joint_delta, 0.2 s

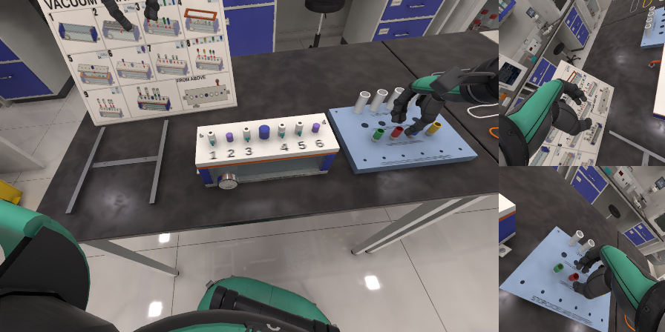R joints 105 60 -99 108 72 -52 32, 566 -190 891, 0 -1 -100, 92 38 -1, 25, tips 15 27 125, 24 67 125, 6 67 125, -10 41 66, -21 39 60. L joints 138 80 -103 104 99 -75 5, 507 351 1087, 0 0 -100, -94 34 0, 36, tips 15 -21 124, 24 -72 125, 7 -73 125, -10 -40 66, -22 -39 59. Torso joints 197. Base. Head 17 46. Camera 153 24 1232, 52 21 -83, 29 -96 -5

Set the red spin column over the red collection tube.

R488498489498480518510499t500500500i500500500m500500500r500500500l499500499 L500500500500500499500499t500500500i500500500m500500500r500500500l500500500 B500500500
